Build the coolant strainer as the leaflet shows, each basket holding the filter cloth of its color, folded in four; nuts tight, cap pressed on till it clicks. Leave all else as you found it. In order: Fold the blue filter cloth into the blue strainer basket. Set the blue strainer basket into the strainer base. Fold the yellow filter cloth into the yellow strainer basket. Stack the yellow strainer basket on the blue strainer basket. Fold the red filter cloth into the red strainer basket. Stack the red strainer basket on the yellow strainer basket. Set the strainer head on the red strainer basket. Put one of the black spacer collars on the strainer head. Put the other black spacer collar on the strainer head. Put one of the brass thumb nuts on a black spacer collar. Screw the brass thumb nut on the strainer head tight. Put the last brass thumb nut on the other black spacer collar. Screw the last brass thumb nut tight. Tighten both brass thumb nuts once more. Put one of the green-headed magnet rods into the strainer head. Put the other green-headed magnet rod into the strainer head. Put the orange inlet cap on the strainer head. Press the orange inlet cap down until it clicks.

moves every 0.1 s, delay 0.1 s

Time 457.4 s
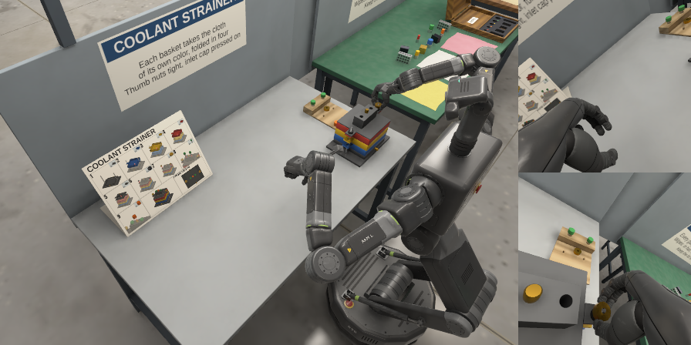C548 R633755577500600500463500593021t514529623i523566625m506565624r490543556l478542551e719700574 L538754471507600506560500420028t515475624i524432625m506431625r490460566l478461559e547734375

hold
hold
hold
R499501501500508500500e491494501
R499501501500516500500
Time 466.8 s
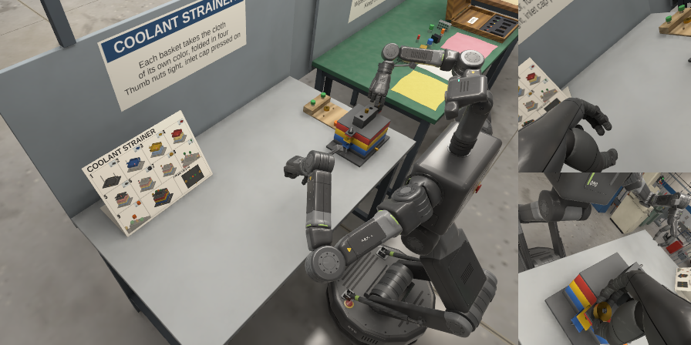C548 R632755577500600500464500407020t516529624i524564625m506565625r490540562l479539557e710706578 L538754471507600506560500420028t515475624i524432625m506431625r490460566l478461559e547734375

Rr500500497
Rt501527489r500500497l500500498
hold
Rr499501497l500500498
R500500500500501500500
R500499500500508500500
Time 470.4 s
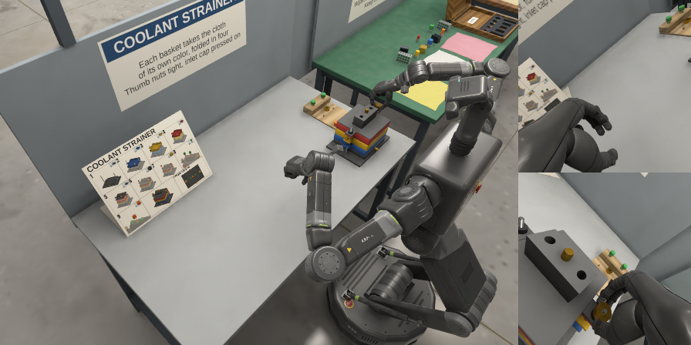C548 R632755577500600500414500551020t515529624i524564625m507565625r490543556l478542550e733710570 L538754471507600506560500420028t515475624i524432625m506431625r490460566l478461559e547734375

R500500500500521500500
R500500500500521499500
R500500500500520500500e485486504
R500500500500520500500
R500499500500521500500
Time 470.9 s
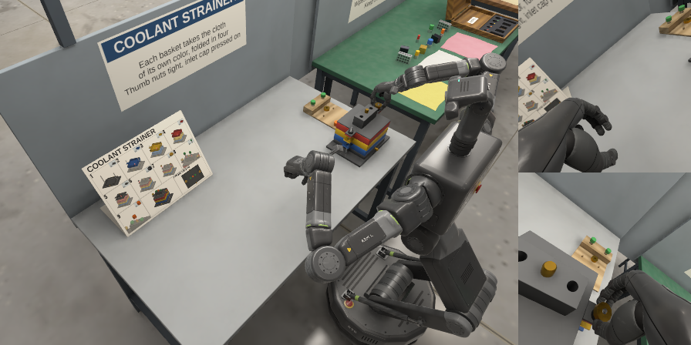C548 R632755577499600500437499577020t515529624i524564625m507565625r490543556l478542550e727706572 L538754471507600506560500420028t515475624i524432625m506431625r490460566l478461559e547734375

R500500500500521500500
R499500500500520500500
R500500500500520500500e480485503
R500500500499519500500
R500499500499513500500
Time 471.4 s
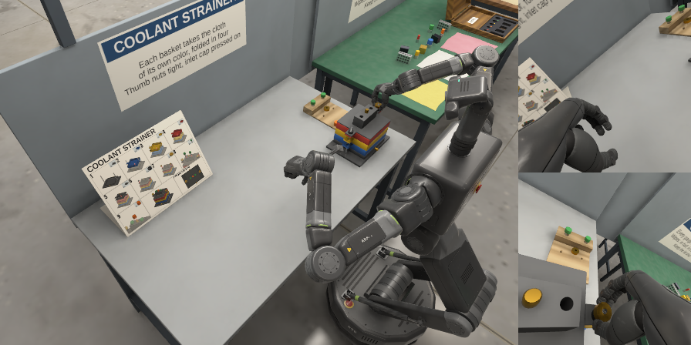C548 R632756577499600501467499594020t515529624i524564625m507565625r490543556l478542550e718699574 L538754471507600506560500420028t515475624i524432625m506431625r490460566l478461559e547734375

hold
hold
hold
R500500500500507500500
R500500500500515500500
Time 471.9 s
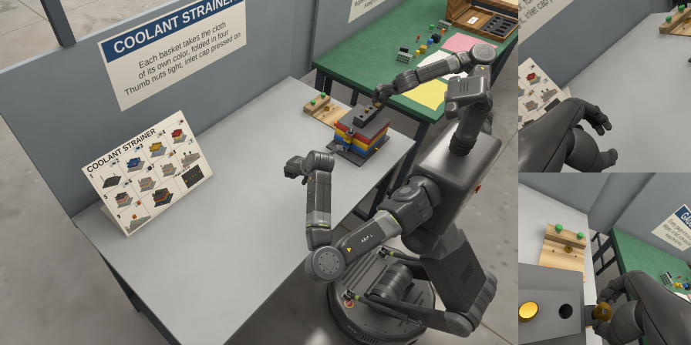C548 R632755577499600500475500597020t515529624i524564625m507565625r490543556l478542550e715697574 L538754471507600506560500420028t515475624i524432625m506431625r490460566l478461559e547734375

R500500500500520499500t505528489
R500500500500521499500
R500500500500521500500e477488500
R500500500500520500500
R500499500500520500500
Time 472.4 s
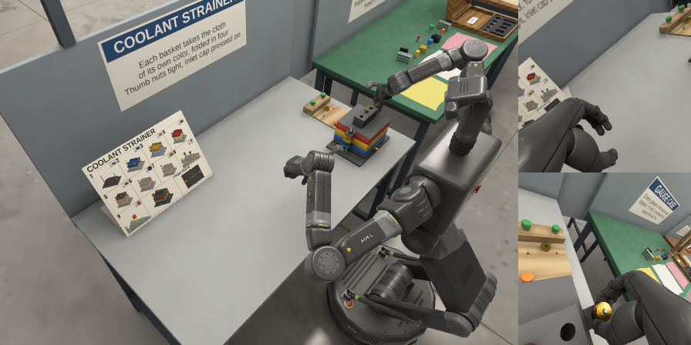C548 R632756577500600500505500600020t516529624i524564625m507565625r490543556l478542550e705693575 L538754471507600506560500420028t515475624i524432625m506431625r490460566l478461559e547734375

R499500500500520500500
R499500500500520500500
R500500500500520500500
R500500500499520500500
R500500501499521500500e484495498
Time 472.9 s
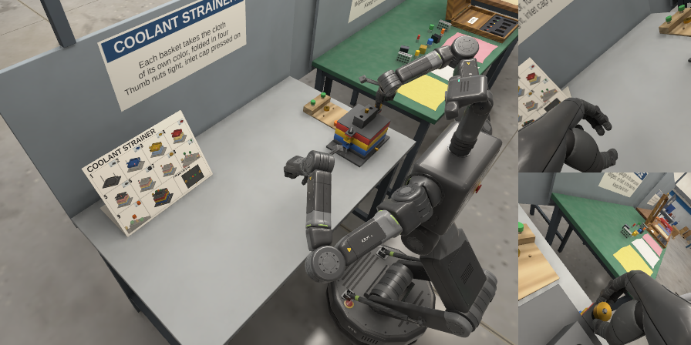C548 R632756577500600501542499591020t516529624i524564626m507565625r490543556l478542550e695690575 L538754471507600506560500420028t515475624i524432625m506431625r490460566l478461559e547734375

R500500500500521500500
R500499500500520500500
R500500501500520500500
R499500501500520501500e487494496
R500500500500520501500e487490494
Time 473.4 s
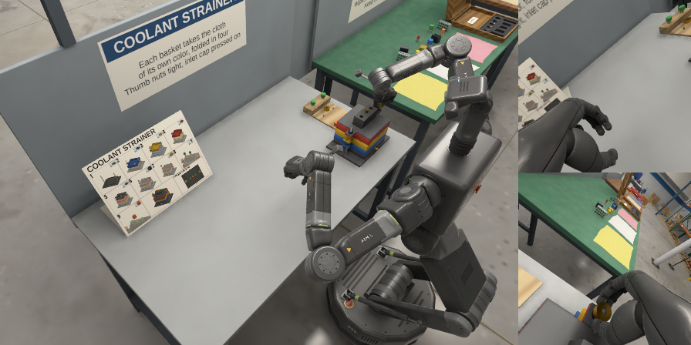C548 R632756577500600500570500571020t516529624i524564626m507565625r490543556l478542550e688689574 L538754471507600506560500420028t515475624i524432625m506431625r490460566l478461559e547734375

R500499500500519500500
R500500501499513500500t503527490i498486495
hold
hold
Rt502521493i498490497m499489496
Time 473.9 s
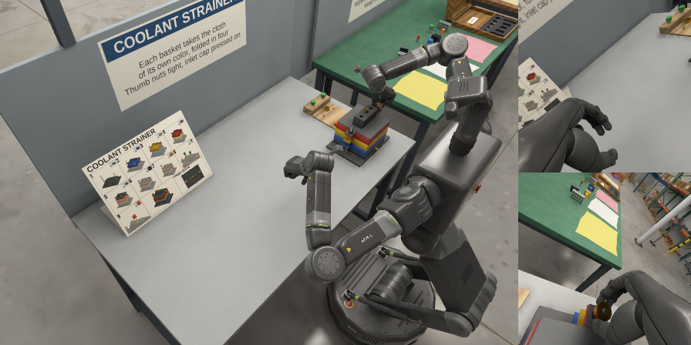C548 R632756577500600500584500554020t516529624i524564625m507565625r490543556l478542550e684686573 L538754471507600506560500420028t515475624i524432625m506431625r490460566l478461559e547734375

Rt501507498i499496499m500496499
Rt500499500i500501500m500501500
Rt500499500i500501500
Rt500499500i500502500m500502500
Rt500498500i500502500m500502500
R500499500t501497500i500503500m500503500
hold
R501499500500499500500
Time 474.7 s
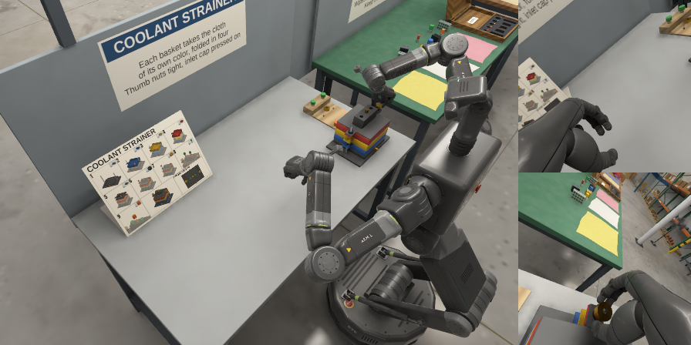C548 R632756577500600500584500554027t516526624i524568626m506569626r490543556l478542550e684686573 L538754471507600506560500420028t515475624i524432625m506431625r490460566l478461559e547734375

R501498500500492500500t499500500m500500499r500498503l500499501
R501497500500484500500r500498506l501498505
R501496500501480500500m500499500r500499505l500498504e511496499
R502497500501479500500r500500503l501499506e513496499
R501497500500479500500r500500502
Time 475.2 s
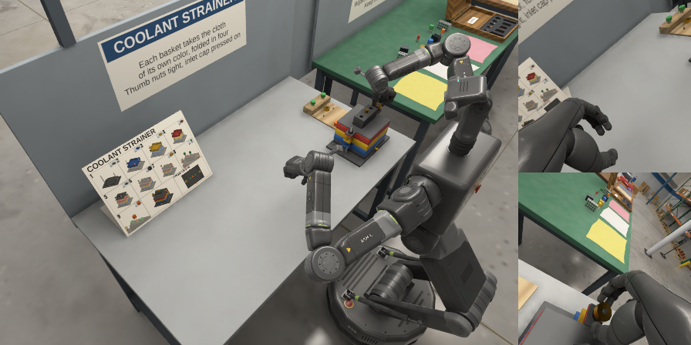C548 R632755577500600500573500568030t515524624i524569626m506569625r490541561l479540554e686686573 L538754471507600506560500420028t515475624i524432625m506431625r490460566l478461559e547734375

R501497500500479500500r500500502l501500504
R501497500500479500500r500500502l500500502
R501498500500479500500r500500502l500500502
R501499500500479501500r500500502
R501500500500479501500r500500502
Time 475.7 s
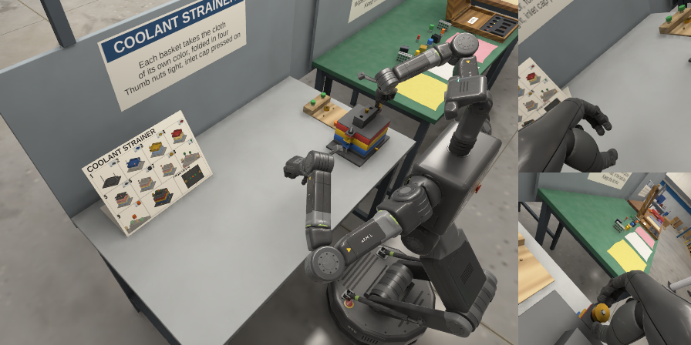C548 R632754577500600500545500590029t515525624i524569626m506569626r490541564l479539559e694686573 L538754471507600506560500420028t515475624i524432625m506431625r490460566l478461559e547734375

R501500500500479500500e519503500
R501499500500479500500
R501499500500479500500
R501499500500479500500
R501499500500479500500
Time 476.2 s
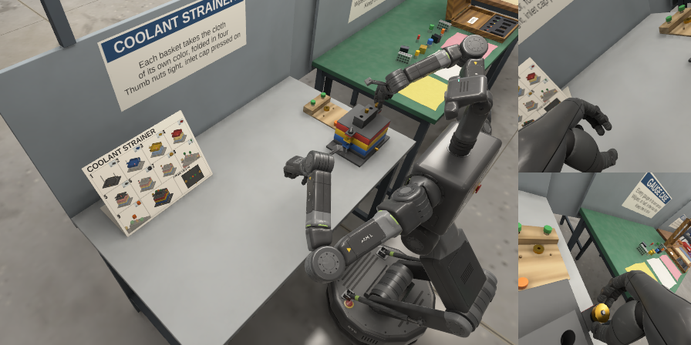C548 R632754577500600500510500600029t515525624i524569626m506569626r490541565l479539560e704689573 L538754471507600506560500420028t515475624i524432625m506431625r490460566l478461559e547734375

R501499500500480500500
R501500500500480500500e523519502
R500500500500479500500
R500500501500479501500
R501499501500479501500
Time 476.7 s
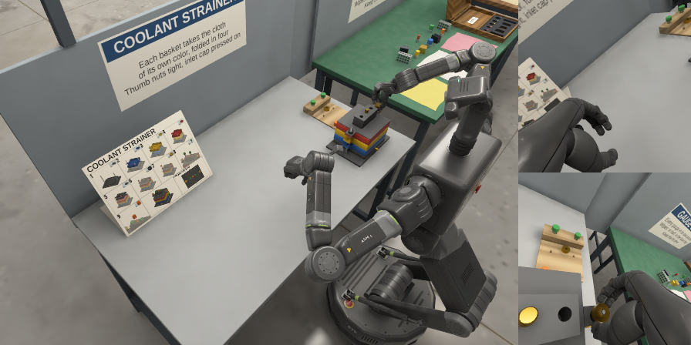C548 R632754577500600500474500597029t515525624i524569626m506569626r490541565l479539560e715696574 L538754471507600506560500420028t515475624i524432625m506431625r490460566l478461559e547734375

R501499500500479500500
R501499500500479500500
R500500500500479500500
R501500500500479500500
R500500500500479500500
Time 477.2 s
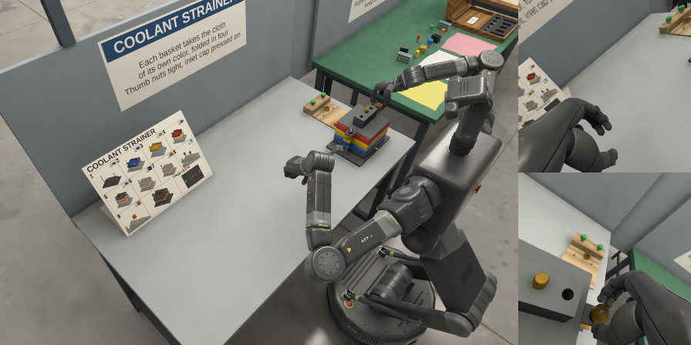C548 R632754577500600500442500581029t515525624i524569626m506569626r490541565l479539560e725704572 L538754471507600506560500420028t515475624i524432625m506431625r490460566l478461559e547734375

R500499500500479500500
R500499500500479500500
R501499500500479500500
R501500500500479500500
R500500501500479500500
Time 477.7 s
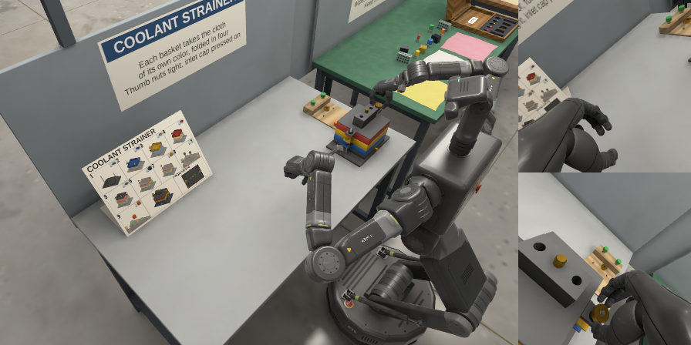C548 R632754577500600500417500555029t515525624i524569626m506569626r490541565l479539560e732710570 L538754471507600506560500420028t515475624i524432625m506431625r490460566l478461559e547734375

R500500501500479500500e505501497
R500499501500479500500
R500499500500479500500
R500500500500479500500
R500500500500479500500
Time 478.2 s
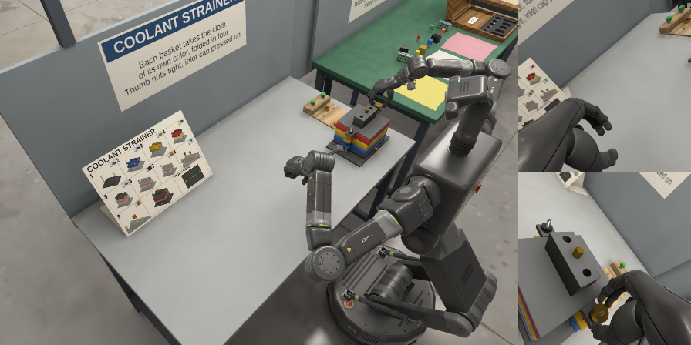C548 R632754577500600500402500522029t515525624i524569626m506569626r490541565l479539560e734711569 L538754471507600506560500420028t515475624i524432625m506431625r490460566l478461559e547734375

R500500500500479500500
R500499500500479500500
R500499500500478500500
R500499500500478500500
R500500500500479500500
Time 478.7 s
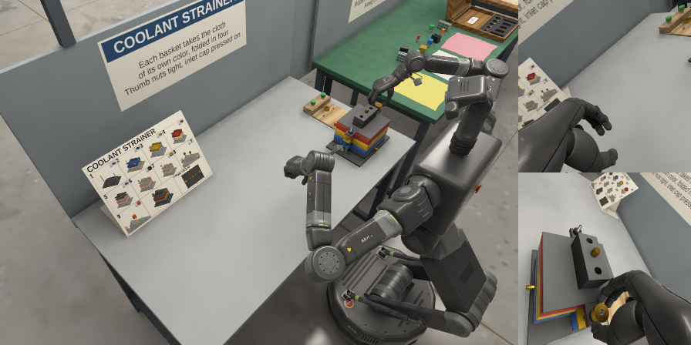C548 R632754577500600500401500486029t515525624i524569626m506569626r490541565l479539560e732711570 L538754471507600506560500420028t515475624i524432625m506431625r490460566l478461559e547734375

R500500500500479500500
R500500500500479500500
R500499500500479500500e487493505
R500499500500479500500
R500499501500479500500
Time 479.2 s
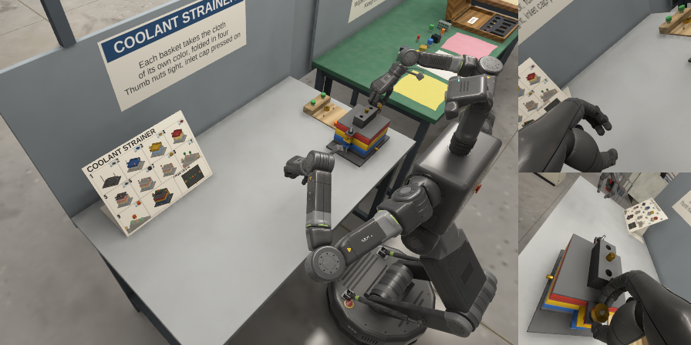C548 R632754577500600500412500452029t515525624i524569626m506569626r490541565l479539560e726710573 L538754471507600506560500420028t515475624i524432625m506431625r490460566l478461559e547734375

R500500500500479500500
R500500500500479500500
R500499500500479500500
R500499500500479500500
R500500500500479500500e483494504
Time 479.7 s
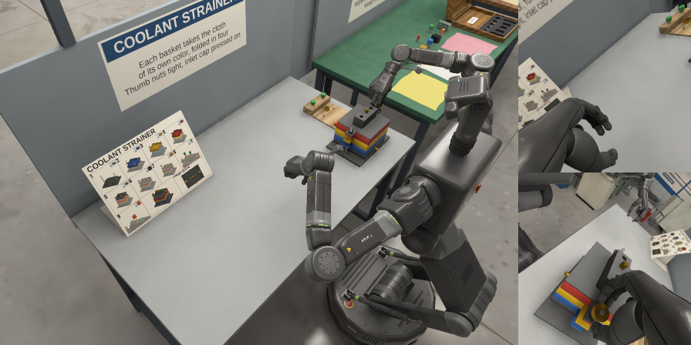C548 R632754577500600500435499424029t515525624i524569626m506569626r490541565l479539560e718708576 L538754471507600506560500420028t515475624i524432625m506431625r490460566l478461559e547734375

R500501500501479500500
R500502500501480500500t500502500i499498500m500499500
R500504499500487500500t500506499i499496499m500497499l500500499
R500504499t501514497i499492498m500493498r500500498l500500497
Rt500501500i500499500m499500500r500500501l500499500
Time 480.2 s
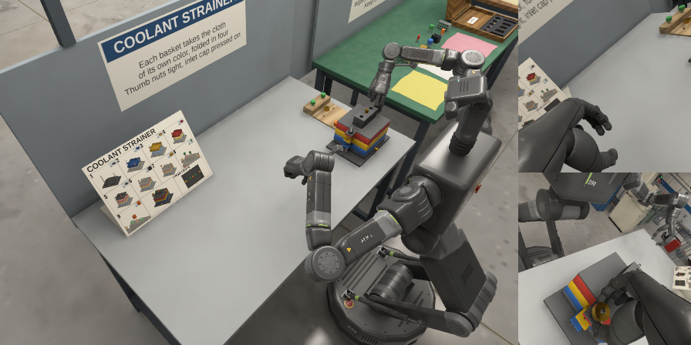C548 R632755577499600500463500407026t515526624i524568626m506567625r490541565l479539560e710706578 L538754471507600506560500420028t515475624i524432625m506431625r490460566l478461559e547734375

Rm500501500l500500501
Rt500502500i500499500m500499500
Rt501514496i499493498m500494498r500500498l501501499
Rt502524492i498488496m500489496l501500497
Rt503527490i498487496m499487495r500500497l501500497
Rt502527490i498487496m499487495r500500497l501500497
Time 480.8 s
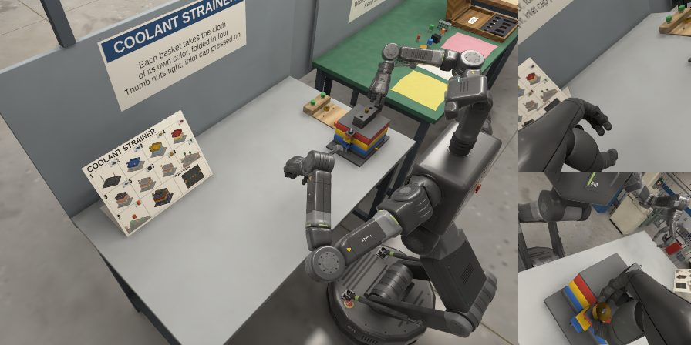C548 R632755577499600499464499407021t515529624i524566625m506565625r490541564l479539558e710707578 L538754471507600506560500420028t515475624i524432625m506431625r490460566l478461559e547734375

Rr500500497
Rr500500497l500500498
Rr500500497l500500498
hold
Rr499500497l500501498
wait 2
R500501500500508499500r500501498l500501498
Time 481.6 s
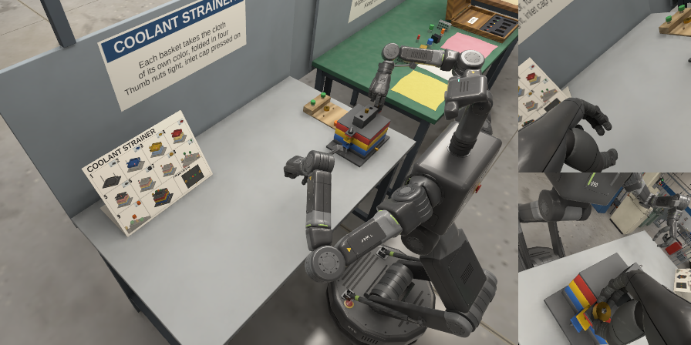C548 R632755577499600499464499407020t515529624i524565625m505564624r490540558l479540553e710706578 L538754471507600506560500420028t515475624i524432625m506431625r490460566l478461559e547734375

R500501500500516499500
R500501500501521500500
R500501500501522500500r500502499
R500501500500522499500e519500494
R500501500500522499500
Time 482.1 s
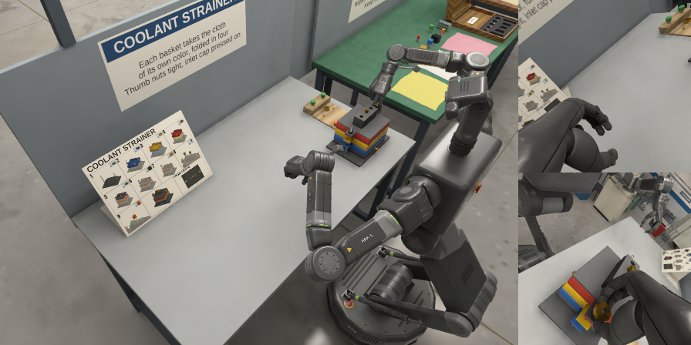C548 R632755577499600500444499417020t514530624i524565625m505564625r490541556l478541551e716708577 L538754471507600506560500420028t515475624i524432625m506431625r490460566l478461559e547734375

R500501500500521499500
R500501500500521500500
R500500500500522500500
R500500500500522500500
R499500500500521500500
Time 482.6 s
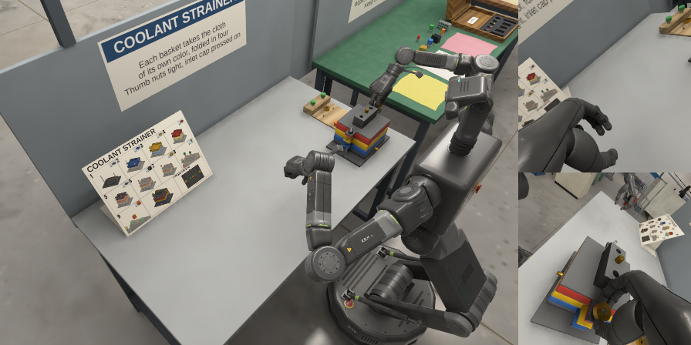C548 R632755577500600500419499442020t514529624i524565625m505564625r490543556l478541551e724709574 L538754471507600506560500420028t515475624i524432625m506431625r490460566l478461559e547734375

R499500500500521500500
R499500500500521500500
R499500500500521500500
R499500500500520500500
R499500500500521500500e509500495
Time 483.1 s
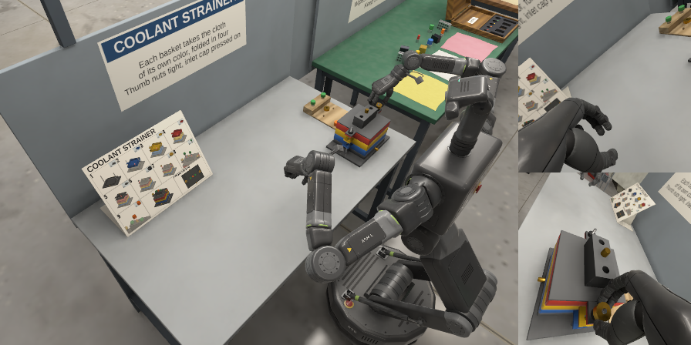C548 R632755577500600500404500474020t514529624i524565625m505564625r490543556l478541551e730711571 L538754471507600506560500420028t515475624i524432625m506431625r490460566l478461559e547734375

R499501500500521500500t505526490i498487496
R499500500500519500500
R499500500500513500500
hold
hold
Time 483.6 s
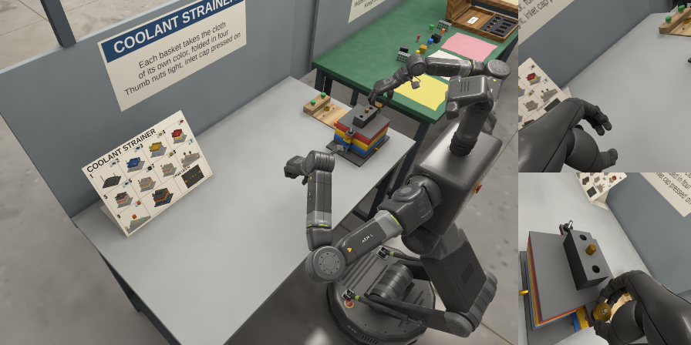C548 R632755577499600500400499505020t513529624i524564625m505564625r490543556l478541551e734712569 L538754471507600506560500420028t515475624i524432625m506431625r490460566l478461559e547734375

hold
R499500501500507500500t507527490
R499500500500515500500
R499500500500520500500
R499501500500521500500
